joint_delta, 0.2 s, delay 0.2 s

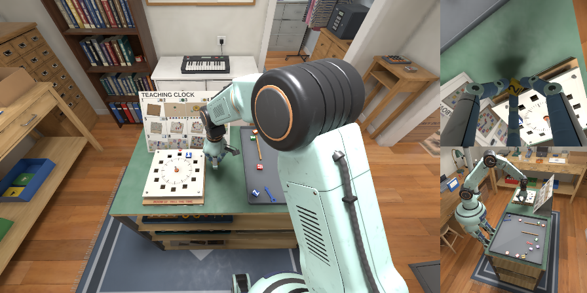R joints -25 35 95 -3 46 -92, 471 229 98, -1 0 -100, -50 87 0, 24, tips 0 -17 146, 18 11 147, -18 11 146. Torso joints 304. Base. Head 0 50. Camera 47 210 702, 64 0 -77, 0 -100 0

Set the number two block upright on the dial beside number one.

R460539425490521231485t500504498i486496494m513496494 E500500
